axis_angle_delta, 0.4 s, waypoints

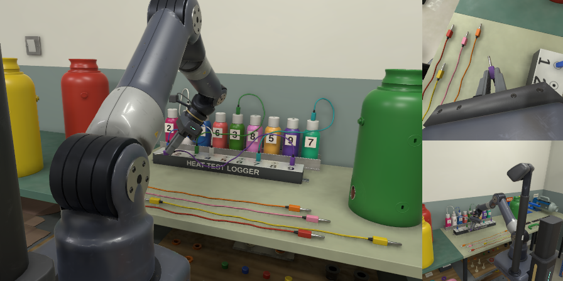R 571 142 95, -23 54 -81, 85 52 11, 12. Base. Camera -308 -289 375, 92 31 -25, 32 -95 2

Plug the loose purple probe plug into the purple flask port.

position: 3.6 -13.4 8.1; rotation: -0.37 -0.91 -0.21 21.8; gripper: 0.0
